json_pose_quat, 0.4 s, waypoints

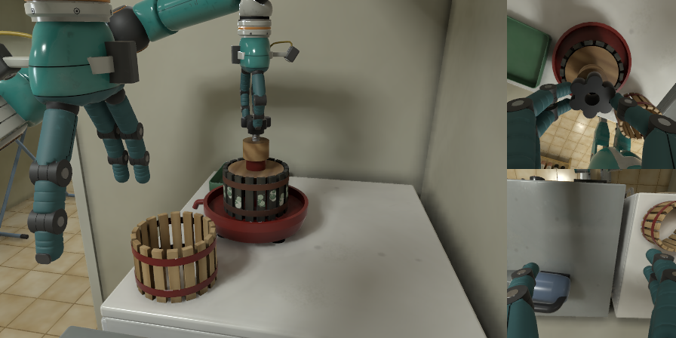R 435 -62 251, 0 0 -100, 0 100 0, 126, tips 0 -75 146, 12 74 147, -12 74 147. L 530 371 230, 0 0 -100, 27 -96 0, 42, tips 0 29 145, 12 -29 146, -12 -30 146. Base. Camera 605 -362 394, -10 93 -34, 99 10 0
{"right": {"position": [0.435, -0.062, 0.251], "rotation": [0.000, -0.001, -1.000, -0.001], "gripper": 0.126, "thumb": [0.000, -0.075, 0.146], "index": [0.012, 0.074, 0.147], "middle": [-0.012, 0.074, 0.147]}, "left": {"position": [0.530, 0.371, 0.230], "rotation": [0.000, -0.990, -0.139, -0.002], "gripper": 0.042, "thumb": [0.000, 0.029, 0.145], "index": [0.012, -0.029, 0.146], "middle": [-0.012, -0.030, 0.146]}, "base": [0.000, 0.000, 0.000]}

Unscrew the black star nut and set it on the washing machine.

{"left": {"position": [0.530, 0.371, 0.234], "rotation": [0.001, -0.859, -0.512, 0.000], "gripper": 0.027, "thumb": [0.000, -0.006, 0.130], "index": [0.012, -0.001, 0.136], "middle": [-0.012, -0.001, 0.136]}}
